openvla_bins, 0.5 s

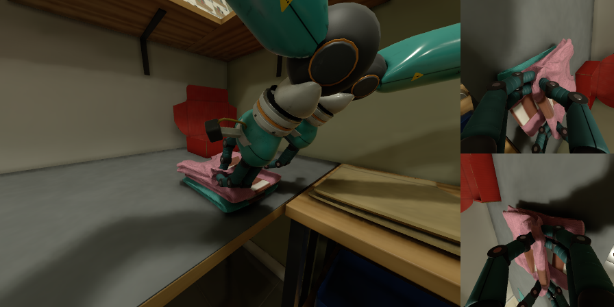R 85 8 404, -48 55 68, 49 81 -32, 2, tips 0 -7 144, 12 12 145, -12 12 146. L -10 36 312, -43 55 72, -22 -83 51, 4, tips 0 10 144, 12 -10 146, -12 -12 145. Base. Head -17 14. Camera 190, 0 -97 -25

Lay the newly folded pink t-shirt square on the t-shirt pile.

133 135 125 128 128 129 0 128 128 128 128 128 128 128 128 128 133 136 125 128 127 130 0 128 128 128 128 128 128 128 128 128 128 128 128 128 128
